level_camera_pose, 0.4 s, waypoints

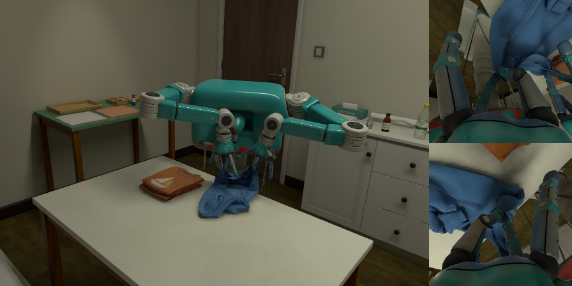R 50 568 1310, -1 100 0, 76 1 65, 0, tips 0 -3 125, 82 0 120, 0 7 128, -83 0 119. L 185 563 1311, -28 95 13, -46 -1 -89, 0, tips 0 4 123, 76 0 121, 0 -8 121, -85 0 118. Base. Camera 655, 1 33 94, 100 -3 0
R513642577499600500576501565000t500500500i500500500m500500500r500500500 L546641578472595513454499411000t500500500i500500500m500500500r500500500 B500500500

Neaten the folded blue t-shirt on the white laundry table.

R512646573497600500579502562000t500525483i503500498m500461471r498500499 L545642576470595510455495411000t500477483m500527479r499500500
